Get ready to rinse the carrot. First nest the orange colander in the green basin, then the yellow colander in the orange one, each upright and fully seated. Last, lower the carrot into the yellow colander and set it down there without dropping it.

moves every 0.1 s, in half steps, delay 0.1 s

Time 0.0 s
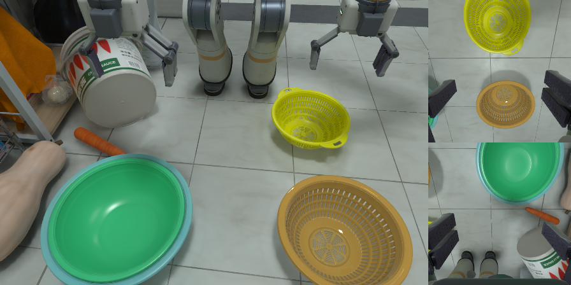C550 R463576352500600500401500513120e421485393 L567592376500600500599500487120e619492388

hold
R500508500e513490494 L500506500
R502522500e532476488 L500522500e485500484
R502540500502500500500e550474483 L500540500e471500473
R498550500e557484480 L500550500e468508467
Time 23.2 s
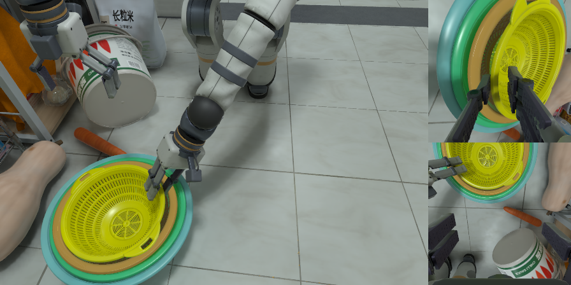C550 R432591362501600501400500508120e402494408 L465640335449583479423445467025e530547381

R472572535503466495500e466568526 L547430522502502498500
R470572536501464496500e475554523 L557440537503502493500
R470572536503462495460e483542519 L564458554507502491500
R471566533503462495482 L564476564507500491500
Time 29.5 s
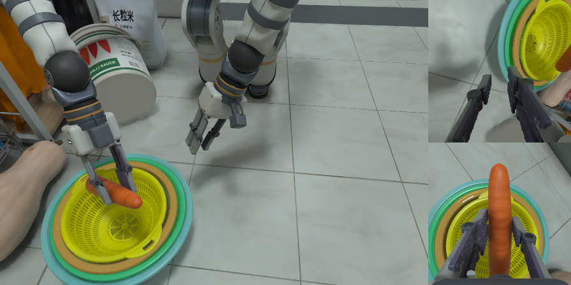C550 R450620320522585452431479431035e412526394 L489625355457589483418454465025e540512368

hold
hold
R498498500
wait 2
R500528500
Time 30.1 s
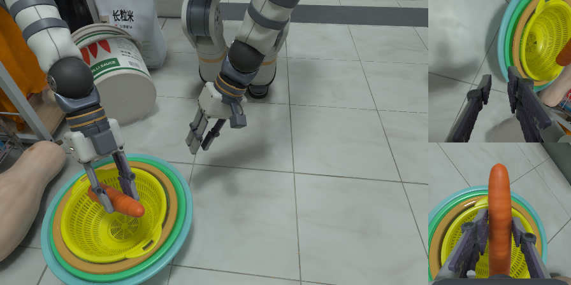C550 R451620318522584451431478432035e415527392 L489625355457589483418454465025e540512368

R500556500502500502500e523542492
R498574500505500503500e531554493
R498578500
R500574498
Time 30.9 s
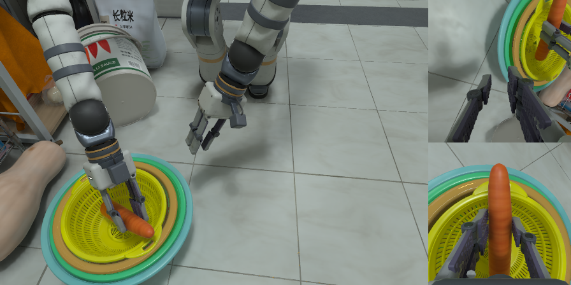C550 R451643318520586453431479431035e426546391 L489625356457589483418454465025e540512368

hold
hold
hold
R500500500
hold
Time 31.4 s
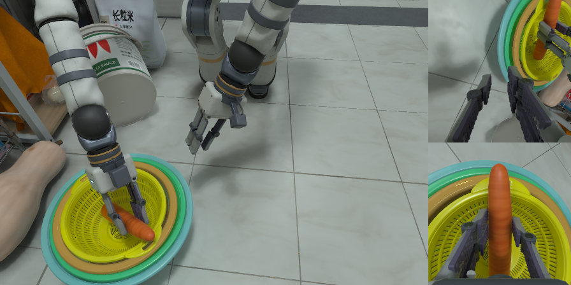C550 R451645317520586453430478431035e427548392 L489625355457589483418454465025e540512368

hold
hold
R500500500500500500519
hold
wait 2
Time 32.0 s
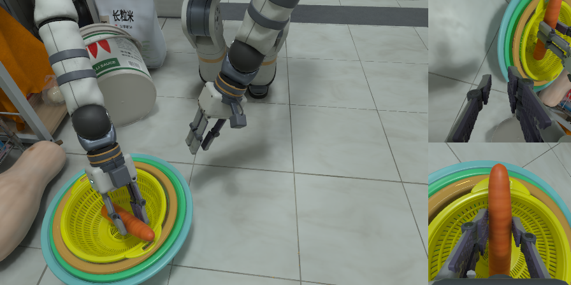C550 R451644317520586453430478432036e427548392 L489625355457589483418454465025e540512368

hold
hold
R498494502
R496478513
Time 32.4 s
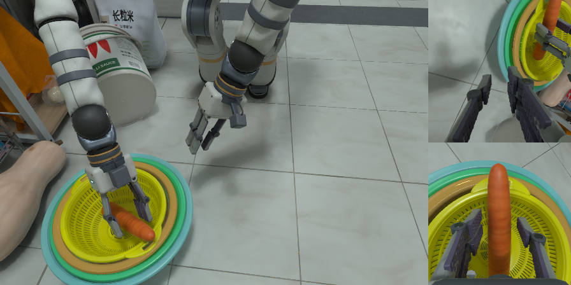C550 R451644318520586453430478431054e427548392 L489625355457589483418454465025e540512368

R490460524500498502500
R484440537
R483424544502500500500
R484412545
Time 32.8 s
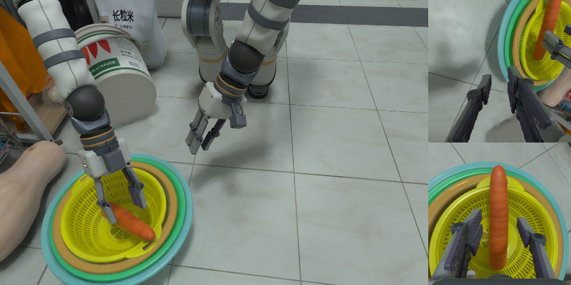C550 R448635323519586453431477431054e421537391 L489625355457589483418454465025e540512368

R487412543
R488416539
R489428532
R490438526
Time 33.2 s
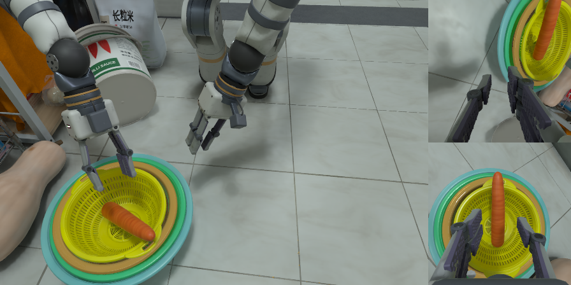C550 R445617331519586452431477431054e406525400 L489625355457589483418454465025e540512368

R493452519
R496476511
R499494504
hold
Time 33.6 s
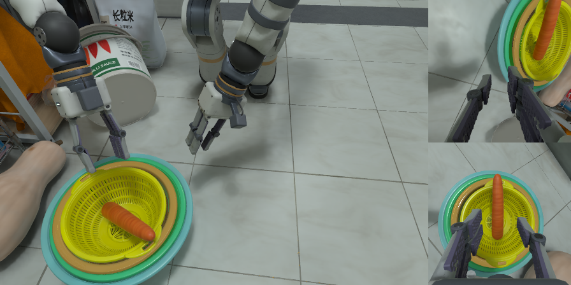C550 R444609334520586453431478431054e401518404 L489625356457589483418454465025e540512368

hold
hold
hold
hold
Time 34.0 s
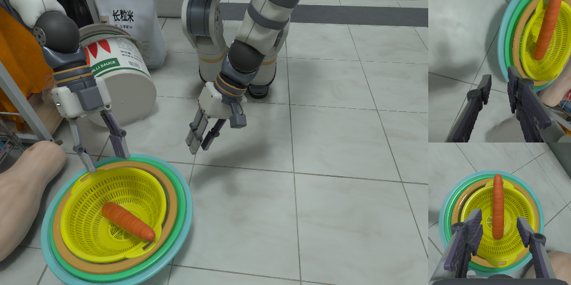C550 R444609334520586453431478431054e401518404 L489625356457589483418454465025e540512368

hold
hold
hold
hold
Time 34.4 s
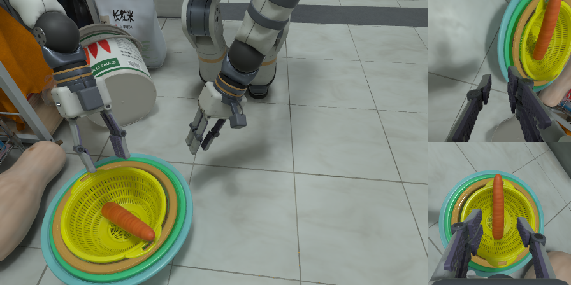C550 R444609334520586453431478431054e401518404 L489625356457589483418454465025e540512368

done
